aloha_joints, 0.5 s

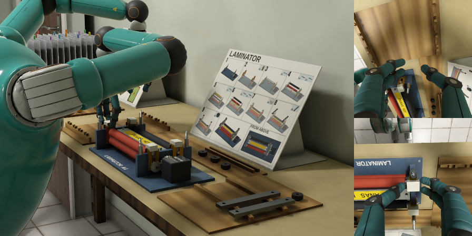R joints 127 18 -73 91 98 -91 9, 375 149 889, -1 1 -100, -2 100 1, 31, tips 0 -24 146, 12 23 146, -12 23 146. L joints 148 78 -113 99 -64 82 27, 522 262 953, -1 0 -100, 96 -27 -1, 32, tips 0 25 145, 12 -24 147, -12 -24 147. Torso joints 364. Base. Camera -274 -1378 1308, 48 84 -24, 87 -50 0
[2.581, 1.356, -1.976, 1.721, -1.110, 1.426, 0.467, 0.26, 0.000, 0.025, 0.145, 0.012, -0.024, 0.147, -0.012, -0.024, 0.147, 2.214, 0.314, -1.276, 1.584, 1.706, -1.586, 0.159, 0.24, 0.000, -0.024, 0.146, 0.012, 0.023, 0.146, -0.012, 0.023, 0.146, 0.364, 0.000, 0.000, 0.000]

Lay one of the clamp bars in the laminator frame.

[2.581, 1.354, -1.975, 1.720, -1.110, 1.426, 0.468, 0.25, 0.000, 0.025, 0.145, 0.012, -0.023, 0.147, -0.012, -0.023, 0.146, 2.236, 0.393, -1.224, 1.639, 1.754, -1.637, 0.154, 0.26, 0.000, -0.025, 0.146, 0.012, 0.024, 0.146, -0.012, 0.024, 0.146, 0.364, 0.000, 0.000, 0.000]
